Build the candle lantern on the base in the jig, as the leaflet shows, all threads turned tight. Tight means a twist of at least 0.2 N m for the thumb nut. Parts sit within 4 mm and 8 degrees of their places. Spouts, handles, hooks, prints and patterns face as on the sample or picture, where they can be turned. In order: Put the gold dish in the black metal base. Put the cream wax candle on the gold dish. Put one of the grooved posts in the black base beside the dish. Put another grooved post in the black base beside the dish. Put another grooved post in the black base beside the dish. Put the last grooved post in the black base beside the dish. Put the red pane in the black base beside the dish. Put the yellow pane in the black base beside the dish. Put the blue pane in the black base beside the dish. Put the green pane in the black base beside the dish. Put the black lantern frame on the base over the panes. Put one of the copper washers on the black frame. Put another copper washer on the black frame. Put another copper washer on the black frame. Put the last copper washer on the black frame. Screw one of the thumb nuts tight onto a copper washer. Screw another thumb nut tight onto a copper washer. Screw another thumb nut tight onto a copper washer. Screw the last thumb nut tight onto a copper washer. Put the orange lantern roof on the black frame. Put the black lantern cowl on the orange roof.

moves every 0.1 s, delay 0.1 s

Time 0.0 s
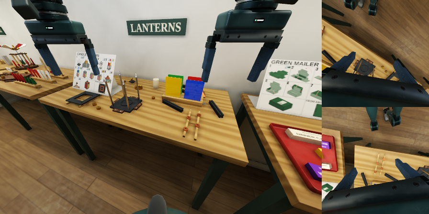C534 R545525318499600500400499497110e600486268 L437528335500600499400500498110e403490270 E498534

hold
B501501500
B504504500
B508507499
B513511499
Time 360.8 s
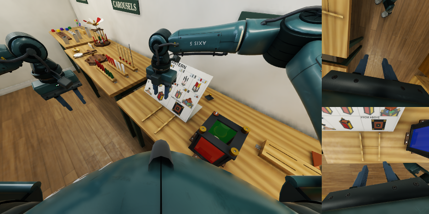C549 R503585343500600501584500446043e570519311 L417583324500600499430500428040e372535264 E500549

B502501565
B501501560
B501501553
B501501546
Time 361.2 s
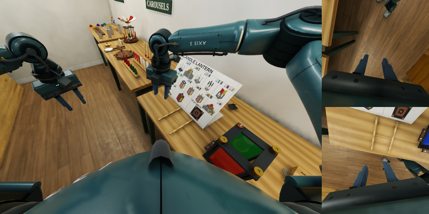C549 R503585343500600501584500446043e570519311 L417583324500600499430500428040e372535264 E500549

B501500538
B501500530
B501500521
B501501513
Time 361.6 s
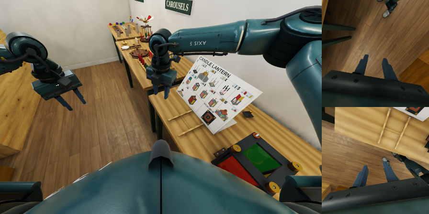C549 R503585343500600501584500446043e570519311 L417583324500600499430500428040e373535264 E500549

hold
hold
hold
hold
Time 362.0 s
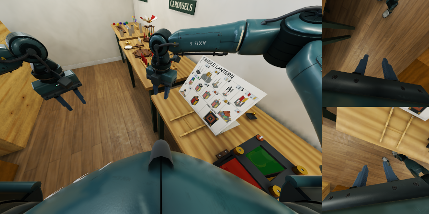C549 R503585343500600501584501446043e570519311 L417583324500600499430500428040e373535264 E500549

hold
hold
R500503500 L500503500
R500509500e500509500 L500509500e500509500
R500517500e500518500 L500517500e500518500
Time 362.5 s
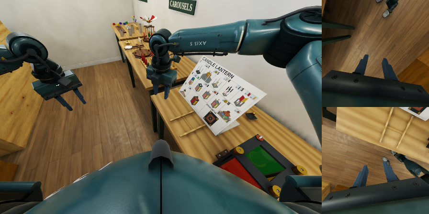C549 R503585343500600501584501446043e570519311 L417583324500600499430500428040e373536264 E500549

R500523500e500522500 L500523500e500522500
R500525500e500523500 L500525500e500522500
R500525500e500523500 L500525500e500522500
R500523500e500523500 L500523500e500523500
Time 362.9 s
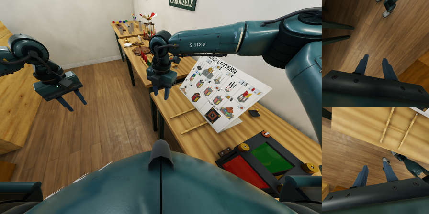C549 R503586343500600501584501446043e570521311 L418584324500600499430500428040e373537264 E500549

R500518500e500520500 L500518500e500522500
R500511500e500515499 L500511500e500516500
hold
hold
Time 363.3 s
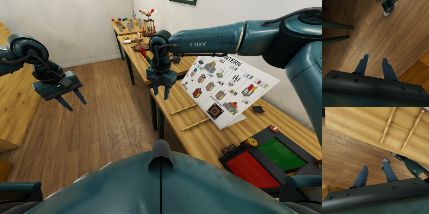C549 R503585343500600501584501446043e570519311 L418583324500600499430500428040e373535264 E500549

hold
hold
hold
R512496503
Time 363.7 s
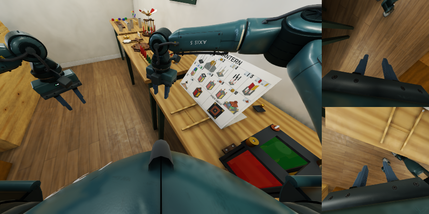C549 R503584343500600501584501446043e570519311 L418582324500600499430500428040e373535264 E500549

R526490506501499500500
R539484508501497499500
R549480510502496499500
R553478512502496499500
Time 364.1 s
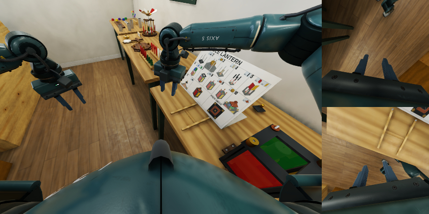C549 R513580345501600502585501448043e578517309 L418582324500600499430500428040e373535264 E500549

R554479512502496498500
R555478513502496498500
R554478512502495498500
R554478512503495498500e529494480
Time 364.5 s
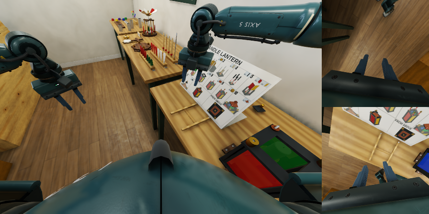C549 R537571350502600506588501453043e595514301 L418582324500600499430500428040e373535264 E500549

R554479513503495498500e526495480
R554479513503495498500e523497481
R554479512503494498500
R555479513504494498500
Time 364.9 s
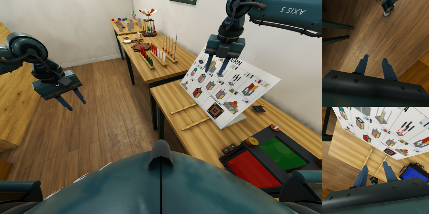C549 R561562355504599510592500461043e607513293 L418583324500600499430500428040e373535264 E500549

R555480513504494499500
R556483513504494499500
R556486513503494498500
R556490513504494498500
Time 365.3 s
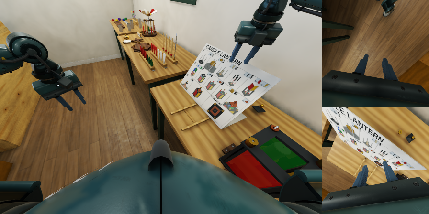C549 R586553361504599516595501469043e615514286 L418583324500600499430500428040e373535264 E500549

R557493514504494498500
R558496514504494498500e504502496
R557500513504493499500e502502499
R554506512504494499500
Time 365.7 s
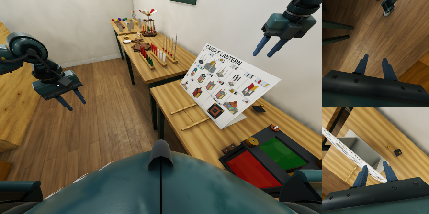C549 R612550366505598521598500478043e617516283 L418583324500600499430500428040e372535264 E500549

R549513512503495499500
R540523511503495499500
R529532508503495499500
R520542505503495499500
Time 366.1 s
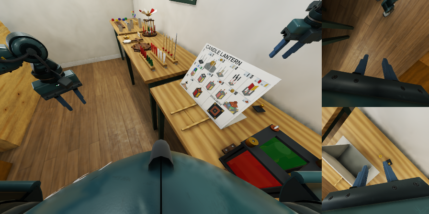C549 R633555371504596526599500486043e617519285 L418583324500600499430500428040e373535264 E500549

R511549504504495499500
R505554502504496499500
R501557501503496500500
R499559501503495500500
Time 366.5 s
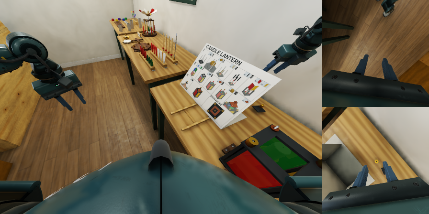C549 R639576372503595531600499494043e621529282 L418583324500600499430500428040e373535264 E500549

R499559501503496500500
R499558500502497500500
R499555500502497500500e498520503
R500544500502497500500e497516504
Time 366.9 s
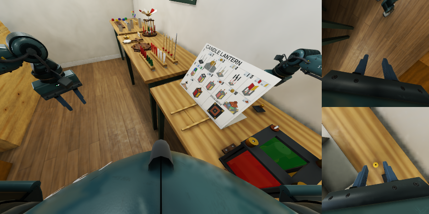C549 R639602373501594535600499500043e623539281 L418583324500600499430500428040e373535264 E500549

R501531500e496512504
R500516500
hold
hold
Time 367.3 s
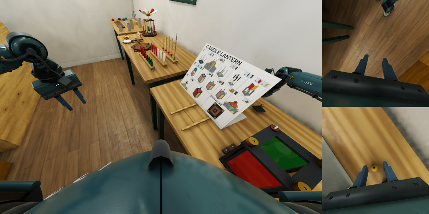C549 R639617372500593536600499503043e621545283 L418583324500600499430500428040e372535264 E500549

hold
hold
hold
R496508498500499500500
R492517497501498500500
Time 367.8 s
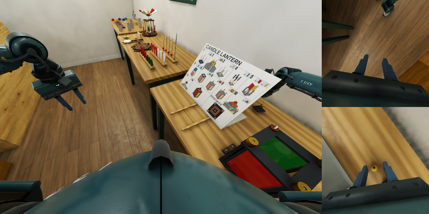C549 R639617372500593536600499503043e622545283 L418583324500600499430500428040e373535264 E500549

R494518497
R499513499500499500500
R500507500
hold
